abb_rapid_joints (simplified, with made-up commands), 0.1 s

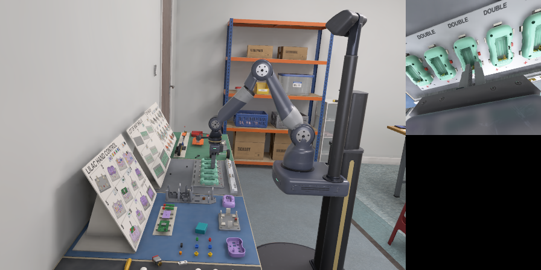R joints 6 41 97 0 41 -6, 480 -47 35, 2 0 -100, 0 -100 0, 9. Torso joints 469. Base. Camera 542 1524 582, 0 -97 -24, -100 -1 4
MoveAbsJ [6.5,40.9,97.3,0.1,40.8,-6.5], v10, fine, tool0;
g_MoveTo 8.9;
Set_torso [469.2];
Set_base [0.0,0.0,0.0];

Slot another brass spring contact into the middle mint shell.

MoveAbsJ [6.4,41.2,97.4,0.1,40.4,-6.4], v30, fine, tool0;
g_MoveTo 8.4;
